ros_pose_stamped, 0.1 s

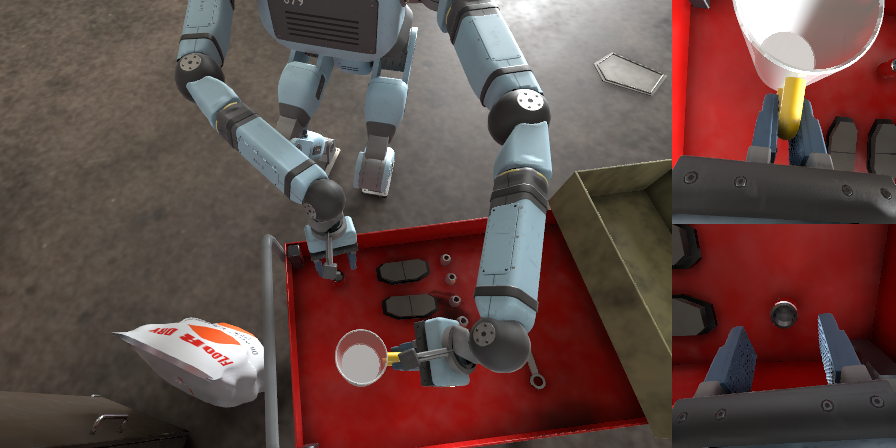R 704 207 787, 30 17 -94, 50 -87 0, 58. L 861 381 853, 22 -63 -75, -95 -32 0, 14. Camera 963 326 1511, -43 -18 -89, -30 95 -5
right_pose: {position: {x: 0.7044, y: 0.2071, z: 0.7869}, orientation: {x: -0.951, y: -0.255, z: -0.169, w: 0.043}}
right_gripper: {position: 0.0580}
left_pose: {position: {x: 0.8609, y: 0.3809, z: 0.8531}, orientation: {x: 0.759, y: -0.544, z: 0.291, w: 0.206}}
left_gripper: {position: 0.0136}

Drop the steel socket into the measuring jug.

right_pose: {position: {x: 0.7132, y: 0.2118, z: 0.7603}, orientation: {x: -0.951, y: -0.255, z: -0.170, w: 0.043}}
left_pose: {position: {x: 0.8603, y: 0.3551, z: 0.8568}, orientation: {x: 0.719, y: -0.596, z: 0.276, w: 0.226}}
left_gripper: {position: 0.0000}
